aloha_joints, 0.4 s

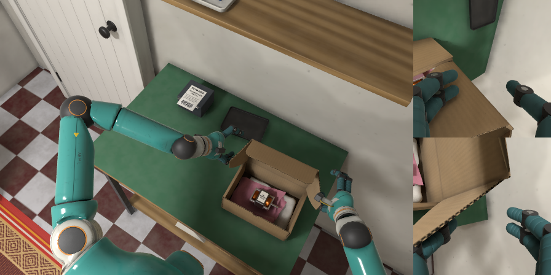R joints 71 76 -48 108 71 -44 44, 615 -208 1052, 70 42 -58, 64 -1 76, 65, tips 0 -42 146, 12 40 147, -12 40 146. L joints 113 70 -100 120 -137 41 105, 574 107 1036, 72 -34 -60, 67 16 72, 64, tips 0 41 145, 12 -40 147, -12 -39 147. Torso joints 463. Base. Camera 68 -138 2007, 41 30 -86, 59 -80 0
[1.967, 1.220, -1.751, 2.097, -2.400, 0.720, 1.832, 0.50, 0.000, 0.041, 0.145, 0.012, -0.040, 0.147, -0.012, -0.039, 0.147, 1.236, 1.328, -0.846, 1.880, 1.236, -0.761, 0.767, 0.52, 0.000, -0.042, 0.146, 0.012, 0.040, 0.147, -0.012, 0.040, 0.146, 0.463, 0.000, 0.000, 0.000]

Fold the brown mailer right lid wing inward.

[1.960, 1.260, -1.765, 2.045, -2.243, 0.532, 1.743, 0.52, 0.000, 0.041, 0.145, 0.012, -0.040, 0.147, -0.012, -0.041, 0.146, 1.226, 1.296, -0.815, 1.785, 1.531, -0.766, 0.626, 0.52, 0.000, -0.041, 0.146, 0.012, 0.041, 0.147, -0.012, 0.041, 0.146, 0.463, 0.000, 0.000, 0.000]
